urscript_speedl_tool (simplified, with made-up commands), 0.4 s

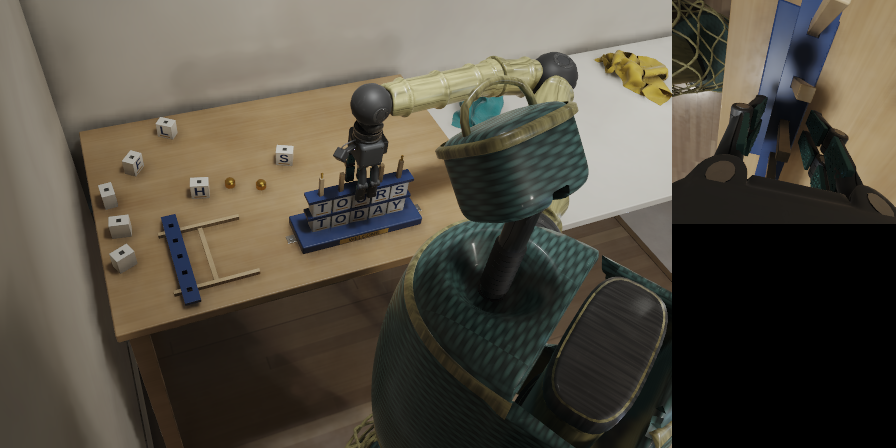R 124 1035 1057, 0 100 0, -36 0 93, 54. Base. Camera 1178, 5 75 67, 100 -6 0

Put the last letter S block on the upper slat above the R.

speedl(in_tool([0.002, 0.003, -0.151, 0.00, 0.00, 0.00]), a=5)
rq_move(133)
set_base([0.000, 0.000, 0.000])
